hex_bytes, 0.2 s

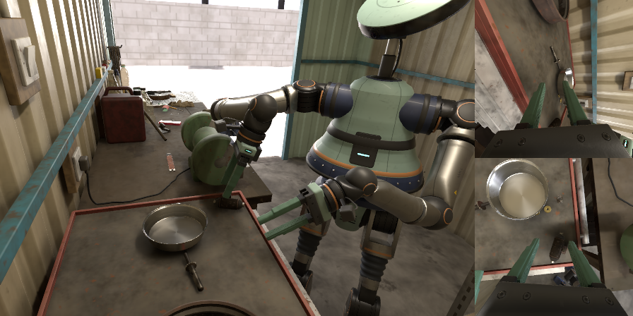R -11 396 665, -36 93 -6, -12 2 99, 60. L 84 402 509, -88 42 -20, -43 -90 0, 35. Camera 473, 2 42 91, 100 -5 0

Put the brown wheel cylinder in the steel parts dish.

76B87B7CE7617929553F88008008008008008008FF
